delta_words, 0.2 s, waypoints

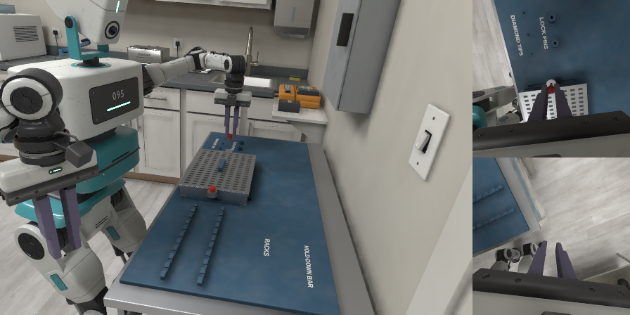R -266 374 411, 0 100 0, -63 0 -78, 22. L 8 411 1100, 0 100 1, 99 0 -14, 16. Base. Camera 533, 3 42 91, 100 -7 0

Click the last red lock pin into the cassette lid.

R right 0 L left 2 down 8 near 7 tipnear 1 close 16 B500500500
